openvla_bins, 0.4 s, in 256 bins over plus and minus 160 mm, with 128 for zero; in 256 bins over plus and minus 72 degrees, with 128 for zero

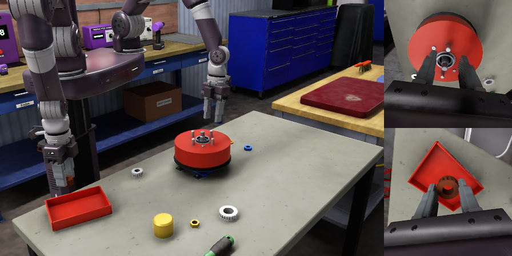R -375 148 1070, 1 92 40, 15 -40 90, 40. L 75 -40 1323, -9 95 29, 72 26 -64, 42. Base. Camera 668, -1 -92 -40

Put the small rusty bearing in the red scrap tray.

129 181 125 128 128 128 0 128 129 128 128 128 128 115 128 128 128
